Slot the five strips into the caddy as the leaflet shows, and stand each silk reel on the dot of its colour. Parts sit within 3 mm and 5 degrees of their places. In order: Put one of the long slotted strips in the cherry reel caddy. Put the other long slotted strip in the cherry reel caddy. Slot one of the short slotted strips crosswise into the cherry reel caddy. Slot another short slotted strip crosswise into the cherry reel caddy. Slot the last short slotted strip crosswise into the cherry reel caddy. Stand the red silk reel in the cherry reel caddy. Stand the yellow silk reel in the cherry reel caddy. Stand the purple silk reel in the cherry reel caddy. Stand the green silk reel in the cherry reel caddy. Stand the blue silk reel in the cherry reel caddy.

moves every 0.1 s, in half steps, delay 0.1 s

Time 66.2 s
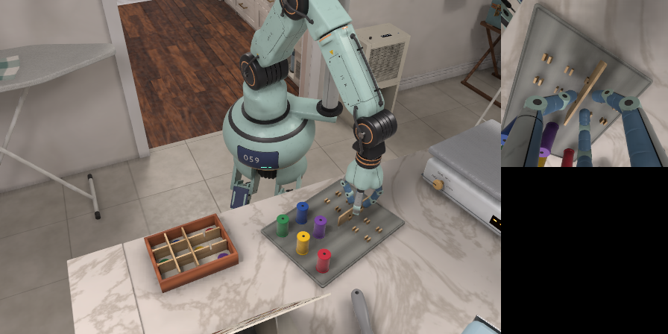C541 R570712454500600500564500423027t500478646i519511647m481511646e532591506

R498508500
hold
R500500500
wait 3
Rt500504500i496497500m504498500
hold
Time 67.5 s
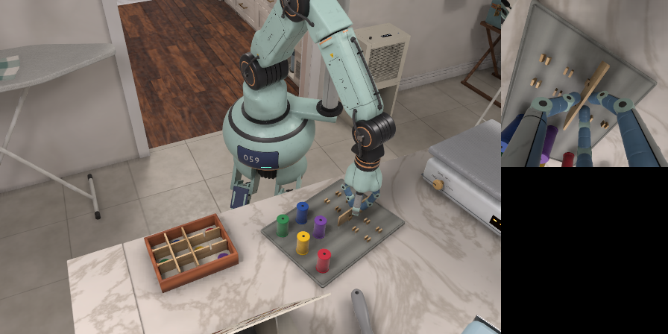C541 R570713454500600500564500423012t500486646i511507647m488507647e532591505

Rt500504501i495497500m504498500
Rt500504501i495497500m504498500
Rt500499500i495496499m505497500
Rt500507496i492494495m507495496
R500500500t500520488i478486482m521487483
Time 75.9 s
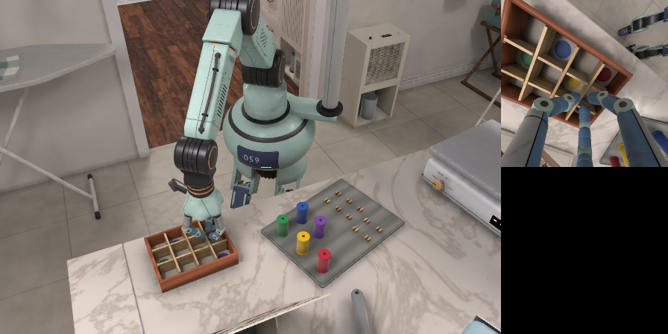C541 R471707428500600501590499544013t500485647i512507647m488508646e491597497

R507488497496500501500t500485500i514508500m486508500
R517476497489500504500
R533470497478500506500
R551468492468500505500
R561472491464500505500
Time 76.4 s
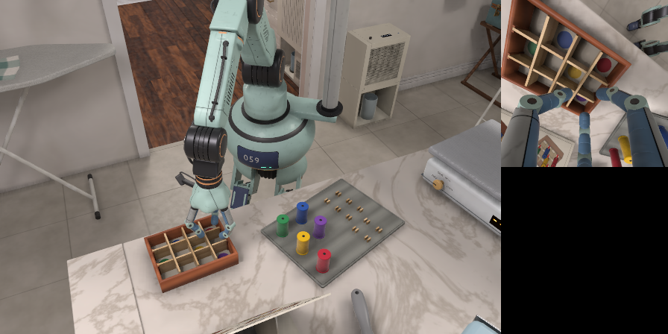C541 R476702426497599489590507543043t500470647i526515647m475515646e494592501

R562478489463500502500
R560482488463500500500
R562484489464500498500
R566486490462498496500
R570488486464498494500
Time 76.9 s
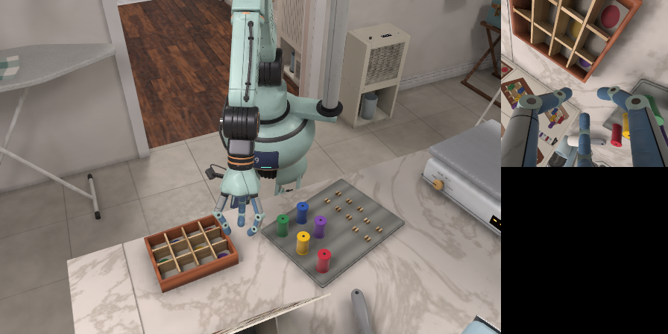C541 R495696422497588452590523537045t500470647i526515647m474516646e502582515

R584486481478498489500
R597486478495496487500
R593490475515498489500
R583492477530498492500
R572494479535498497500
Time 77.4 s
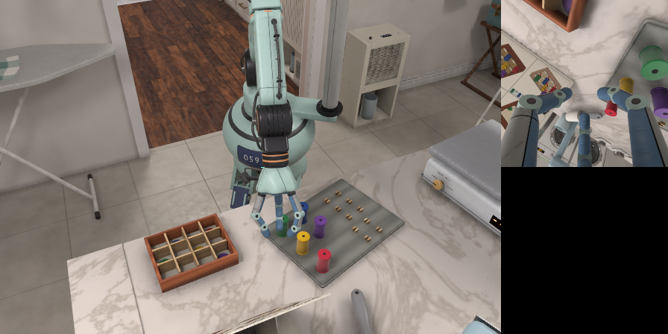C541 R517693417505587451591517538045t500470647i526515647m474516646e507582515

R566496479539498500500
R563498481538500502500
R561500480536500502500
R559504482536500504500
R550508484531500507500
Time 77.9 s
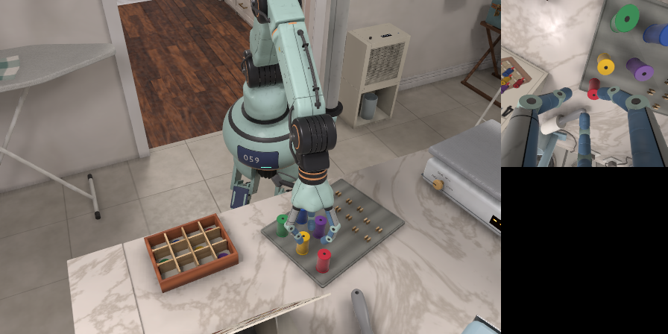C541 R535692413504599484591503542045t500470647i526515647m474516646e515591501

R537512490523500505500
R522514494516500503500
R509514498
R502512498
R500508500
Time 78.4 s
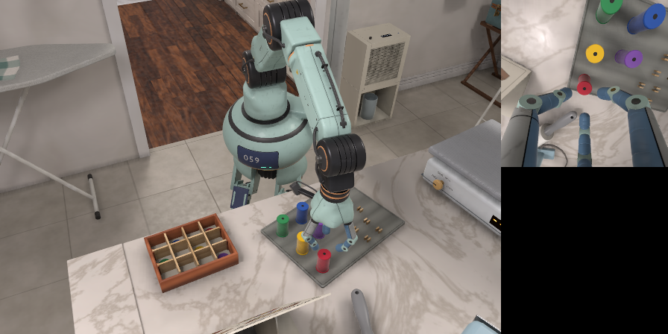C541 R542696411500600500591500542045t500470647i526515647m474516646e521603490

hold
hold
R498500500
hold
hold
R500514500
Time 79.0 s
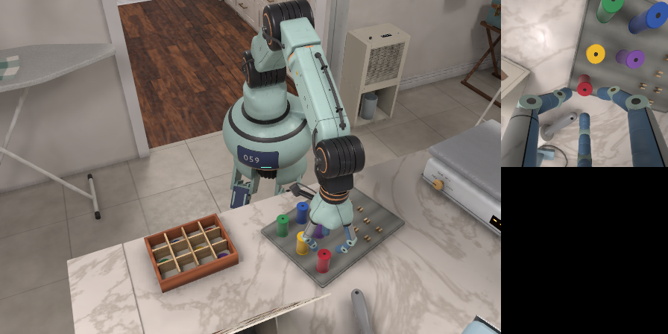C541 R542696411500600500591500542045t500470647i526515647m474516646e521603490

R500530502
R498546502
R498554502
R500544502
R500524500
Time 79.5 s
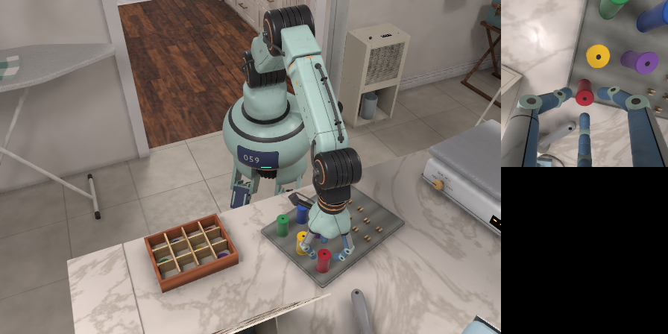C541 R541707411500600500591500542045t500470647i526515647m474516646e521606487

R500512500
R500504500
hold
hold
Rt500506500i496497500m504498500
hold
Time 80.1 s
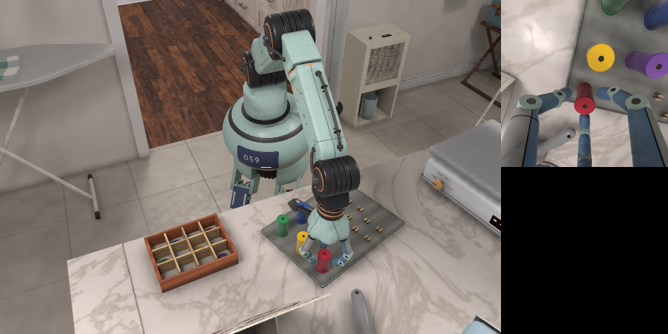C541 R541709411500600500591500542045t500470647i526515647m474516646e522607486

Rt500506500i496498500m504498500
Rt500506500i495498500m504497500
Rt500506500i495498500m504497500
Rt500506500i496497500
Rt500501500i498499500m499500500
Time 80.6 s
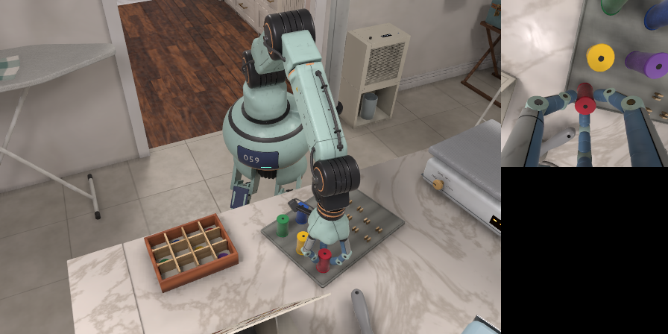C541 R541709411500600500591500542029t500480647i520512647m479512647e522607486

Rt500508496i490494495m510494496
Rt500516491i480488488m520488489
Rt500522488i474484483m527485483
R500494500i475485484
R500482500
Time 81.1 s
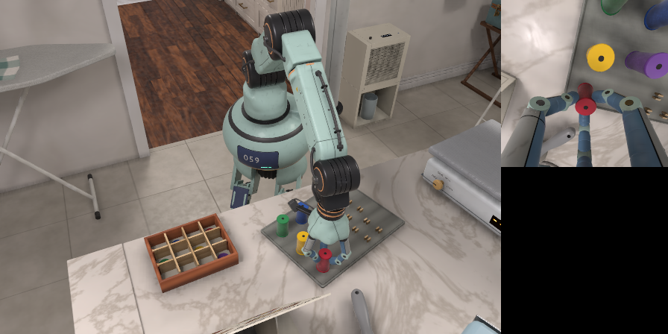C541 R541709411500600500591500542025t500482646i518511646m480511646e522607486

R493470505496500499500m525486485
R481462510488500497500
R466460515478500495500
R450466524471500494500
R441476528467500493500
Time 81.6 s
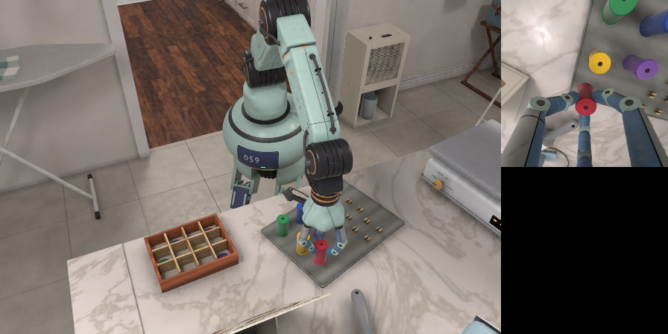C541 R538701413502600491591502542025t500482646i518511646m481511646e518598493

R438480530464502494500
R438484530464502496500
R440488530465502499500
R434490531467502503500
R427488534468502505500
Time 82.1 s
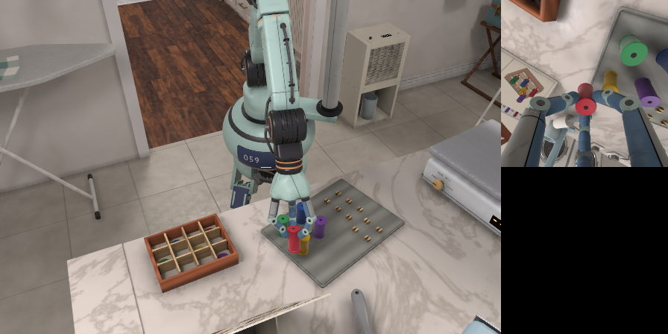C541 R519696420506590456592513538025t500482646i518511646m481511646e508582515

R419488536478504508500
R410490536497504512500
R411492532516504512500
R422494528529504508500
R432494522534502505500
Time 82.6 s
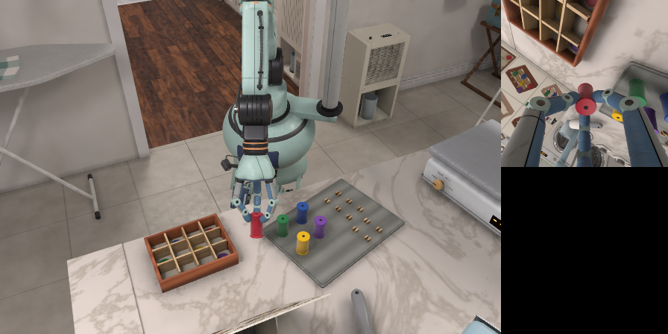C541 R497693430497587451591522535025t500482646i518511646m481511646e503578523

R436496521536502502500
R436500521539502500500
R436502521539502500500
R440504520535502497500
R445506519532502495500
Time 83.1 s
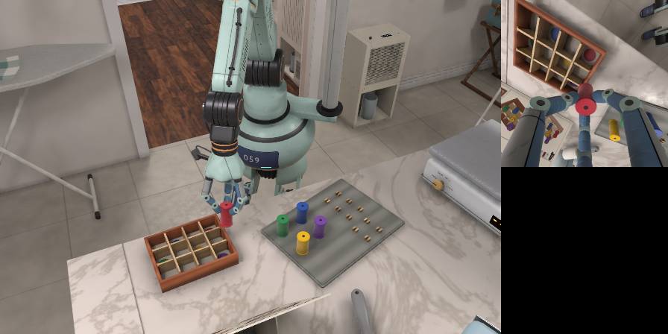C541 R479693437496598482591510539025t500482646i518511646m481511646e497582516

R454510515526500495500
R471514510517500496500
R487516505511500498500t500519490i474486485m526486485
R496512501
R500508500
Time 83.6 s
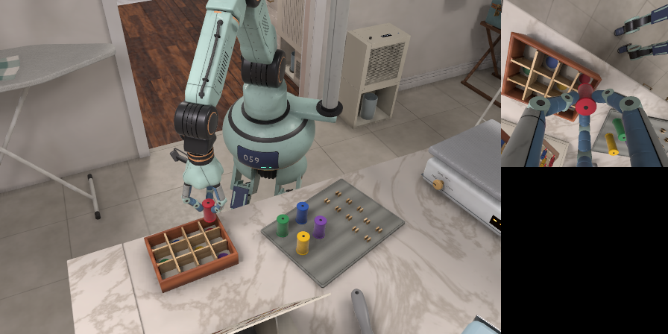C541 R471696440500600500592500540025t500482646i518511646m481511646e493587510

R500504500
R500502500
hold
hold
R498510500
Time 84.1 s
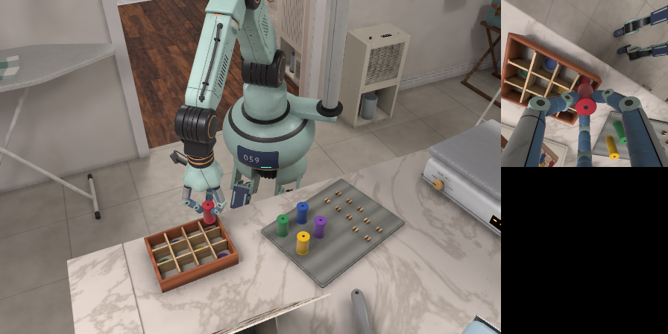C541 R471697440500600500592500540025t500482646i518511646m481511646e493587509

R496522499502500502500
R498534500
R500542498
R500540500
R500534500
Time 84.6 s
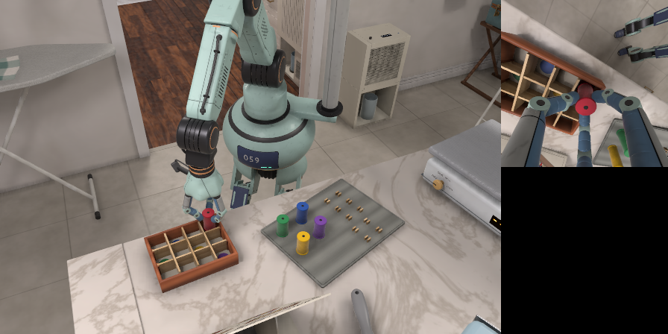C541 R470705440499600501592501540025t500482646i518511646m481511646e492589506

R500522500
R500514500
hold
R500502500
hold
hold
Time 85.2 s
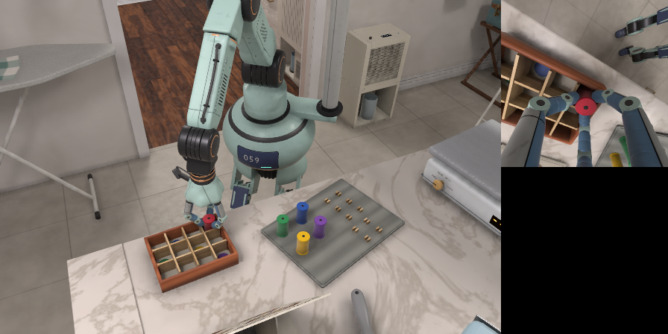C541 R470709440499600500592501540026t500482646i519511646m480511646e491591503

Rt500510495i486493493m514493493
Rt500499500i499500500m501500500
Rt500498500i502501500m498501500
Rt500496500i503502500m497502500
Rt500490500i507504500m493504500
Rt500489500i508504500m492505500
Rt500493500i505502500m495503500
Rm497502501
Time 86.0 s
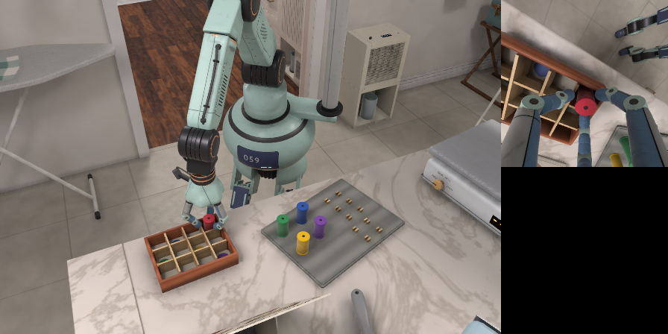C541 R470710440499600501592501540044t500470646i526515646m473516646e491591503

Rm500500501
R500498500i499500500
hold
Rm501499500
R500494500
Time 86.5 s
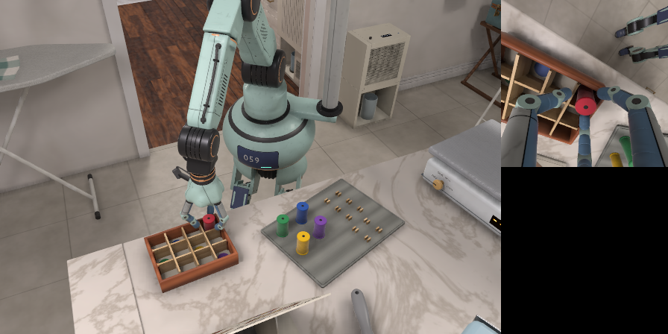C541 R470709440499600500592501540046t500469646i526515646m472516647e491591503

R500484500
R502470500498500500500
R508458500494500501500
R521456496485500505500
R539462492474500507500
